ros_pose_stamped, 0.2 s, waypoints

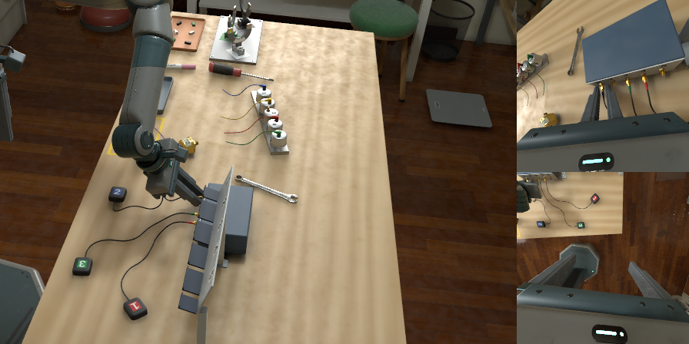R 446 -274 390, 0 0 -100, 0 -100 0, 128. L 682 144 33, 43 41 -81, 18 -91 -37, 14. Camera 1086 -1056 1136, -17 76 -63, 96 27 8
right_pose: {position: {x: 0.4457, y: -0.2744, z: 0.3896}, orientation: {x: -1.000, y: 0.000, z: 0.001, w: 0.000}}
right_gripper: {position: 0.1280}
left_pose: {position: {x: 0.6824, y: 0.1435, z: 0.0330}, orientation: {x: -0.950, y: -0.043, z: -0.234, w: 0.203}}
left_gripper: {position: 0.0143}

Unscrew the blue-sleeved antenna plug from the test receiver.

right_pose: {position: {x: 0.4456, y: -0.2743, z: 0.3895}, orientation: {x: -1.000, y: 0.001, z: 0.001, w: 0.001}}
left_pose: {position: {x: 0.6809, y: 0.1427, z: 0.0345}, orientation: {x: -0.938, y: -0.027, z: -0.225, w: 0.261}}
left_gripper: {position: 0.0003}
